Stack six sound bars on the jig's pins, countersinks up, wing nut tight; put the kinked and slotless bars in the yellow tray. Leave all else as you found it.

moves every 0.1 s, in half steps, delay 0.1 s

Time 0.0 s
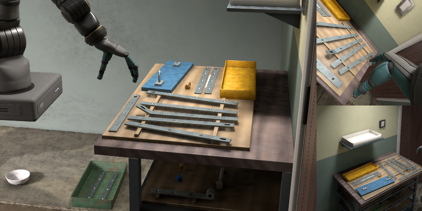C520 R473607602500600500599500487081t513490603i518589604m503590605e393533652

hold
B504502499
B515506496
B529512493
B541517490
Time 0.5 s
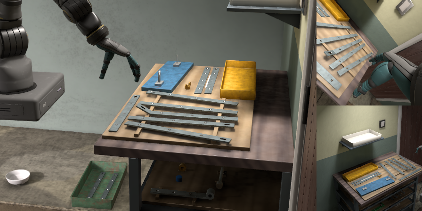C520 R476607602500600500599500486081t513490603i518589604m503590605e395533653

B549520487
B552521486
B552521486
B546519488
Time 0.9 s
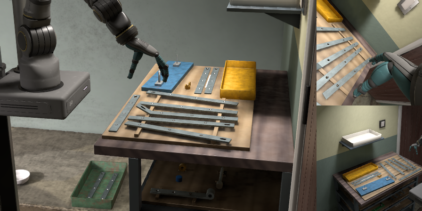C520 R497607603500600500598500482081t513490603i518589604m503590605e416533657

B537515491
B524510494
B510504497
hold
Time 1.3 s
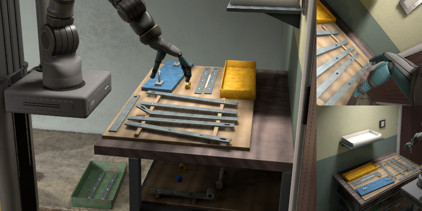C520 R510607604500600500598500480081t513490603i518589604m503590605e432533660

hold
Rm500499500 B501500500
Ri498500500m500487500
Ri497500500m500460488
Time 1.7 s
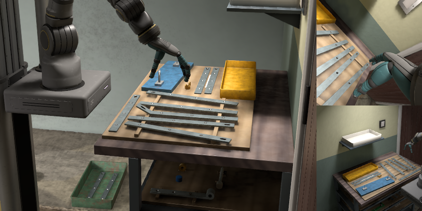C520 R509607604500600500598500480081t513490603i518589604m503589605e433533660

R500500500i496500500m501453471
Ri497500500m502463460
Ri498500500m502483468
hold
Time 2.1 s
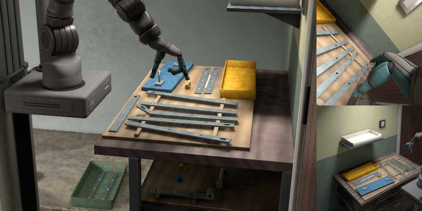C520 R510607604500600500598500480062t513490603i514589604m505539573e433533660

hold
Rm500500498
R501500498500498500500t500505501i500495501
R501502498500496500500t500509500i499490499
R501510498500488500500t500512495i500489495
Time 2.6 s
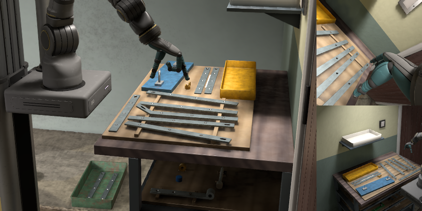C520 R510607604500600500598500480059t513490604i513588604m505536562e433533660

R503520495500476500500t500513489i500488488
R504532493500460500500t500512487i500489488
R505546488500446500500t500511491i500490492
R505558486500434500500t501511495i501491497
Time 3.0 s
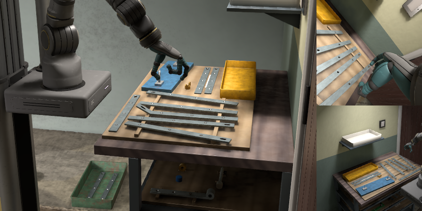C520 R510610603500600500600500491034t513507595i513571595m505537562e435534656

R505566486500428500500t500504499i501497499m500500499
R507568486502426500500t500502499i500498500m500500501
R506570484502424500500t500501499i500497499m500500501
R507570486502424500500t500509497i501489496m500500498
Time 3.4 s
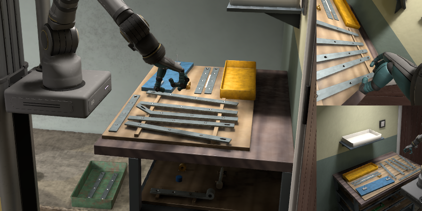C520 R511620601500600500596500529023t513515591i514564592m505537562e440540644

R505570486500424500500t500502500i500498500m500500499
R505570486500424498500t501504499i501495499m500500499
R505568486500426498500t500498501i499504502m500500501
R505562486500432500500
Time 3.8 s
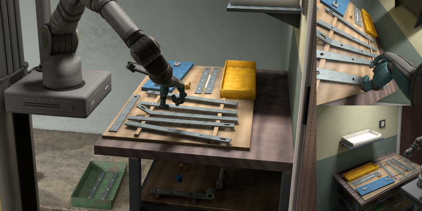C520 R512631599500600500575500566016t514519590i514558590m505537561e447552632

R504552489500440500500
R502538491500454500500
R501524496500470500500
hold
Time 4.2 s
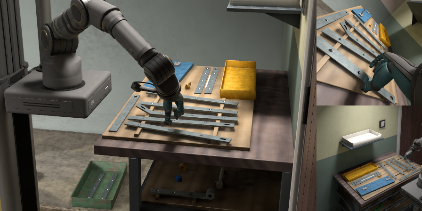C520 R512640597500600501547499588018t513518590i514561591m505537562e453565625

R502504500
hold
hold
hold
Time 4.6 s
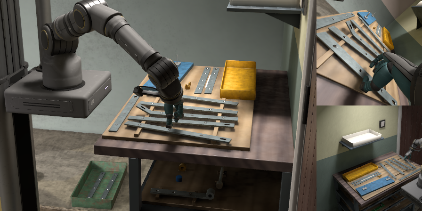C520 R513642597500600501541500591018t513518590i514561591m505537562e454568624

R500504500
R502510501
R502520501
R503528503498498500500
R502528501
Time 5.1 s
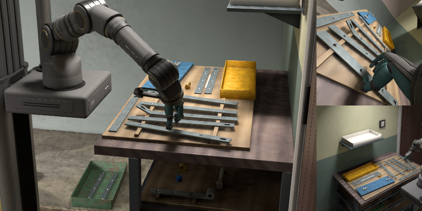C520 R513643597500600501541500591018t513518590i514561591m505537562e455568624

R502522501
R500512500500500500500
R500506500
hold
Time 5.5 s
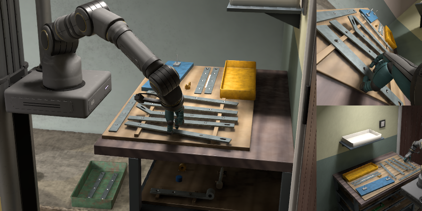C520 R513647597500600500540500591018t513518590i514561591m505537562e455570624

hold
hold
Rt501502500i501497500
R500498502500502500500t501505500i501495500
hold
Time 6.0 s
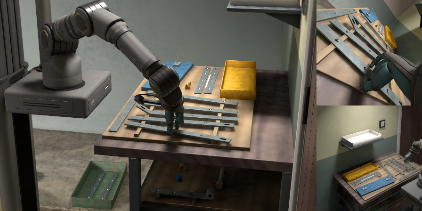C520 R513647597500600500541500591017t514519590i514560591m505537562e455570624

Ri500495500
Rt500497500i500495500
Rt500498500i500499500
Rt500503499i501496498m500500499
Rt500509497i501493496m500500497
Rt501511496i502490495
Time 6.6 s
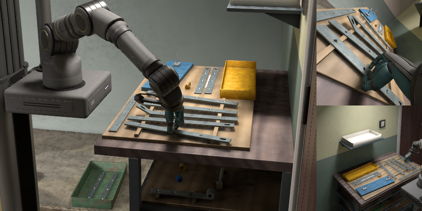C520 R513647597500600500541500591013t514520590i515555592m505537562e455570624

Rm500500497
Rt501512496i502488495m500500497
R500500500
Rm499496499
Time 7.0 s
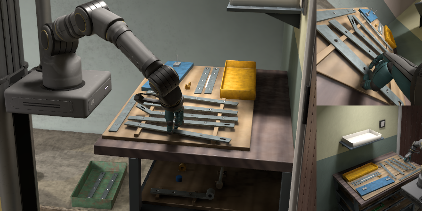C520 R513647597500600500541500591011t514522591i515555591m505537558e455570624

hold
hold
Rm500498502
Rm500498502
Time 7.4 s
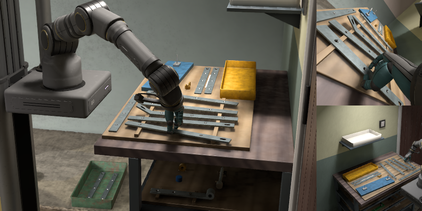C520 R513647597500600500541500591009t514522591i514554592m504532558e455570624

Rm500498502
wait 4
R500496500
R500490500
R500478500
R500468500
R500466500
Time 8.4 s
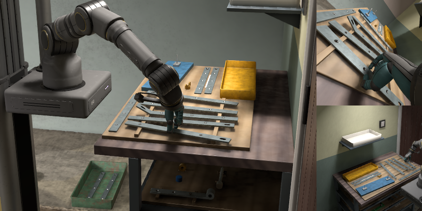C520 R513646597500600500541500591008t514522592i515554592m504531560e455569624

R500470500
hold
hold
hold
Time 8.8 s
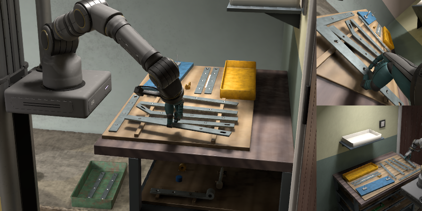C520 R513642597500600500541500591008t514522592i515554592m504531560e454567625

hold
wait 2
R504490507500502500500
R512480518500504500500
R529458544500512500500
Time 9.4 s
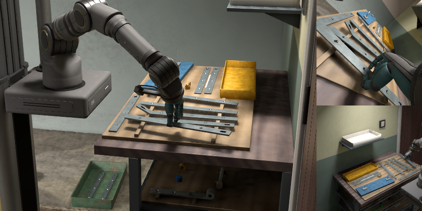C520 R513641597500600500542500591008t514522592i515554592m504531560e454567625

R551440574498522500500
R568432615498534500500
R582436647496544501500
R581454670496550501500
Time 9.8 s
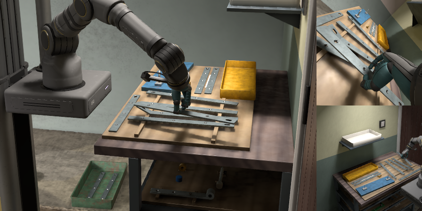C520 R520634607500600499551501586008t514522592i515554592m504531560e454558631

R575472679498552500500
R562486683498554500500
R550494683499554502500
R536496685499554502500
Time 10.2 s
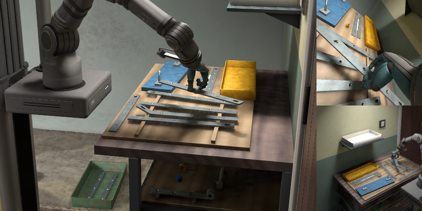C520 R533628635498600498573503568008t514522592i515554592m504531560e453546646

R523498684499554502500
R507496683498556500500
R494496680498554500500
R481496671498552500500
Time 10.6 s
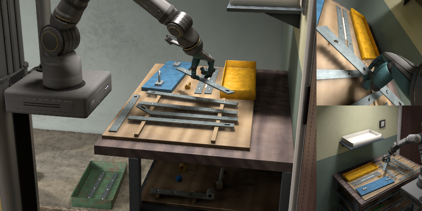C520 R538628665495600497590506543008t514522592i515554592m504531560e451539661

R473496663500550502500
R463494657500546502500
R455494655502546501500
R444494653500546500500
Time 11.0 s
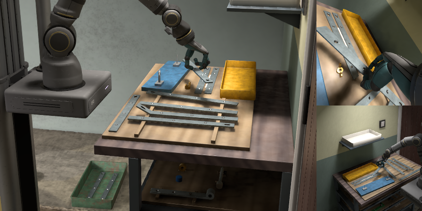C520 R534628692493600497598508516008t514522592i515554592m504531560e447536679

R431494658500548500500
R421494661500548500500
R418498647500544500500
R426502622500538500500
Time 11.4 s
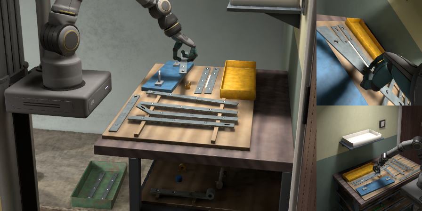C520 R524628717491600499599509490008t514522592i515554592m504531560e440537693

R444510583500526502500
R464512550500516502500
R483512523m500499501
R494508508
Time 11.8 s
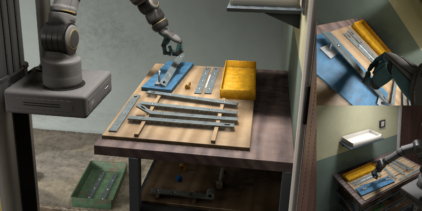C520 R514629734491600500596509473000t515532587i517544587m504530559e436539701

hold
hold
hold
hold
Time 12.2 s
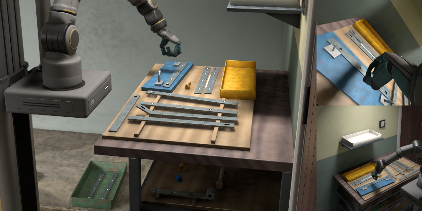C520 R513630735490600500596510472000t515533587i517543587m504530560e436539702

R503502497500500498500t500492504i498510505m500507502
R509508494t499488504i497516505
R516522490501500494500t499487504i498516504
R521534485500498490500t499490502i499510501
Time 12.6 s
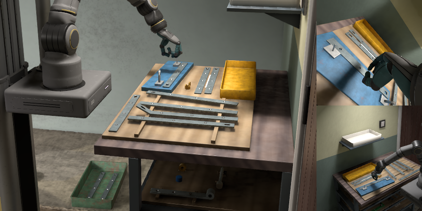C520 R513631735491600500596509472003t515527589i515551591m505534561e436540703

R524544482499498488500t499494500
R525546484499498488500m501500500
R523536486500498490500
R518524490
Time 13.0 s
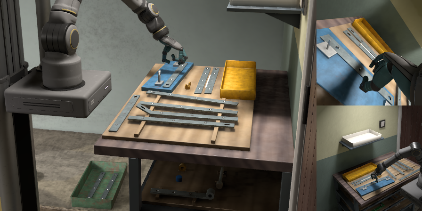C520 R517637733497600500596503473019t514518591i514561592m505536562e438542707

R510512491501500496500
hold
hold
hold
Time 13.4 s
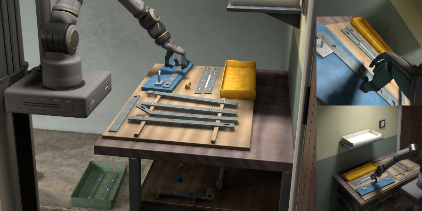C520 R520640731500600500596500473019t513517590i514561592m505536562e438544710

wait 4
R501498496
hold
hold
R500504498
R498510499
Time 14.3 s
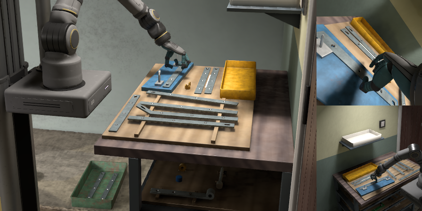C520 R520640731500600500596500473019t513517590i514561592m505536562e438544710

R498520499500498500500
R498528499
R498528499
R500522498
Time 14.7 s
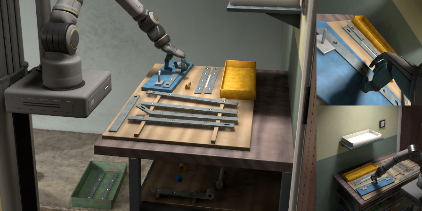C520 R519644731500600500597500474019t513517590i514561592m505536562e438545711

hold
R501504498502500500500
hold
hold
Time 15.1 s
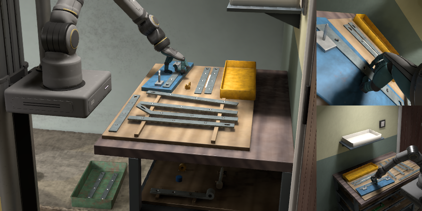C520 R519646731500600500597500474019t513517590i514561591m505536562e439547713

hold
R502500500t501503500i500497500
Rt501505500i500495500
R504500499500502500500
R502500500i500495500
Rt500499500i501495500
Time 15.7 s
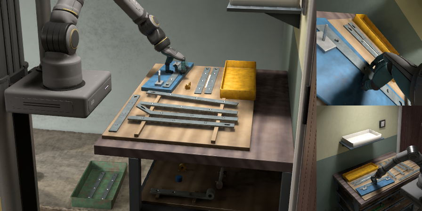C520 R519646731500600500596500474013t514521591i514556591m505536562e439547713

Rt500498500i500499500
Rt500503499i500497499m500500499
Rt501508497i501494497m500500497
Rt501511496i502491495
Rm500500497
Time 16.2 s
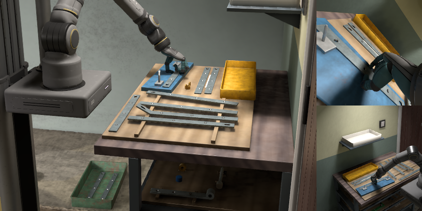C520 R519646732500600500596500473011t514522590i515555591m506536560e439547713

Rt501512496i502488495m500500497
hold
Rm499496499
hold
hold
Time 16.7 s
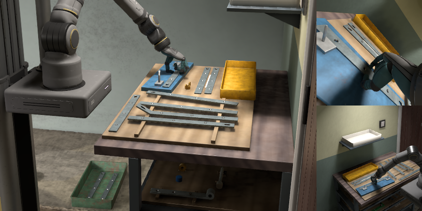C520 R519646732500600500596500473011t514522591i515555592m506536557e439547713

Rm500498502
Rm500498502
Rm500498502
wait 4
R501496498
R501490498
R501478498
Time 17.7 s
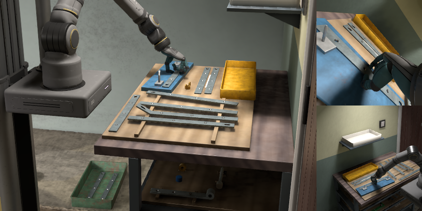C520 R519646732500600500596500473008t514522591i514555592m505530560e439547713

R501466498
R500466498
R500472498
R500482498
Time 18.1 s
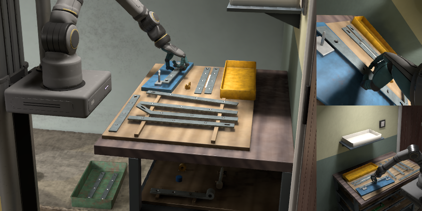C520 R520642731500600500596500473008t514522591i515554592m505530560e438545711

hold
R501494498
hold
hold
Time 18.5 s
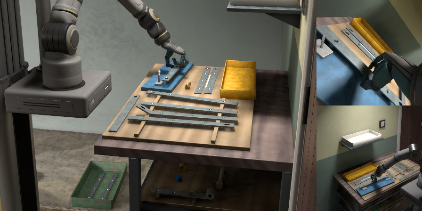C520 R519640731500600500596500473008t514522592i515554592m505530560e438544710

R500490498
R500480498
R500458498
R498442500
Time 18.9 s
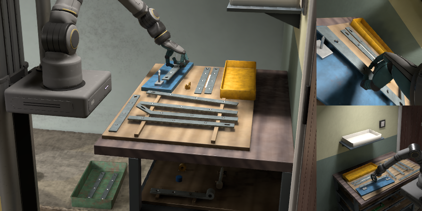C520 R520639731500600500596500473008t514522592i515554592m505530560e438544709

R490438502499500504500
R483446506500500508500
R476468512500500510500
R474486512501500512500
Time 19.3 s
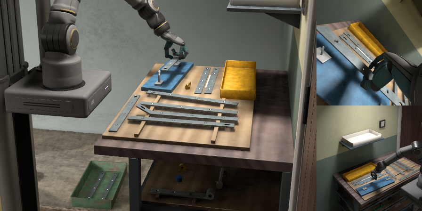C520 R518630732499600500596501473008t514522592i515554592m505530560e436540704

R476502512500500510500
R481510509
R489510505499500504500
hold
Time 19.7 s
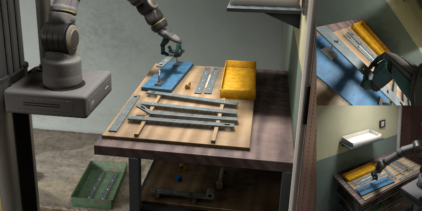C520 R514630734493600500596507473008t514522592i515554592m505530560e436539702

R498500499
hold
hold
R500500498502502501500
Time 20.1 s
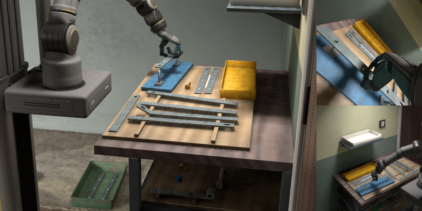C520 R513631735492600500596508473008t514522592i515554592m505530560e436539703

R500504498
R501506498504502501500
R501508496504500501500
hold
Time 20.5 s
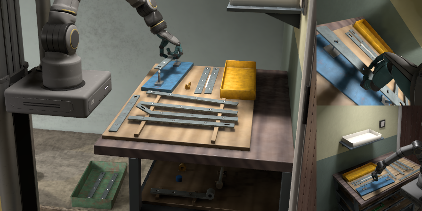C520 R513632735491600501596509472008t514522592i515554592m505530560e436539703

R501504498
R500508498
R500514498502500500500
R500524498
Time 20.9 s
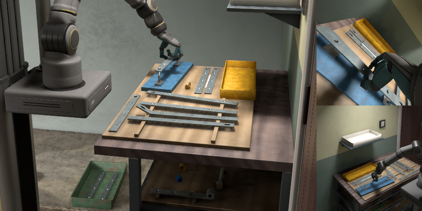C520 R513633735491600503596509473008t514522592i515554592m505530560e436540703

R501530498504500499500
R501534498
R501534498504500499500
R499532496
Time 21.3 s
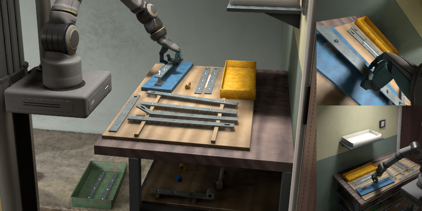C520 R513638735492600504596509473008t514522592i515554592m505530560e437541705

R500526498
R500516498502500500500
R501508498
R501502498
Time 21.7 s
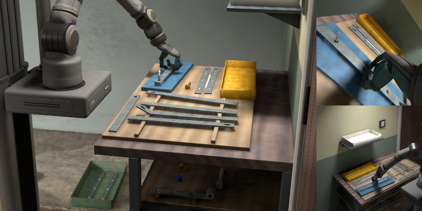C520 R513643735492600505596509473008t514522592i515554592m505530560e438543708

hold
hold
R500500498t500506498i501494498
Rt500500499i500500501
Rt500499500i500501500
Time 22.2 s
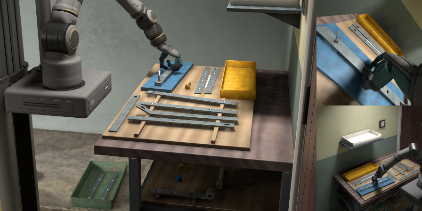C520 R513643735492600505596509473008t514521592i515554592m505530560e438543708

Rt500498500i500502500
Rt500497500i500503499
Rt500496500i500503500
Rt499496500i499506500m500502501
Rt499498499m500504502
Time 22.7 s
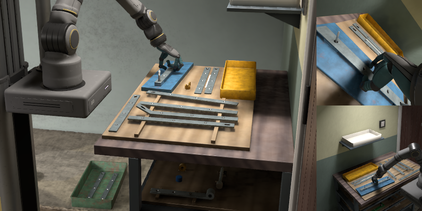C520 R513643735492600505596509473013t514518591i514557592m505530560e438543708

hold
Rt500501499m501504502
hold
hold
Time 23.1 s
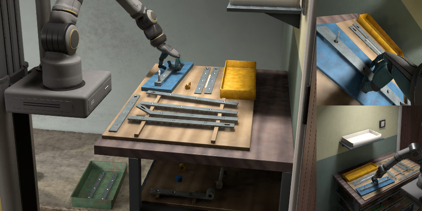C520 R513643735492600505596509473019t514517591i514562592m505535562e438543708

R501498498m500501500
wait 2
R500490498t499495500i499505499
R501482498t499490503i499511503
R507474496501498504500t499485509i499515509
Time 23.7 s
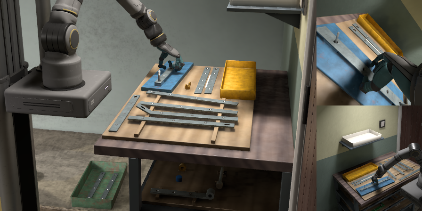C520 R513642735492600505596509473023t513515591i513564592m505536562e438543708

R519470495502496510500t500485512i500515513
R537478493502494518500t500488511
R555486491501490522500t502494506
R569494488502490524500t500499502i500500501
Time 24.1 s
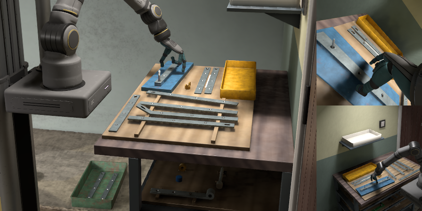C520 R517638734486599506596515475049t513498604i513582605m505536562e441542705

R577498486503490520500t499500500
R579498487503494514500t499499500
R579500487
R573500487
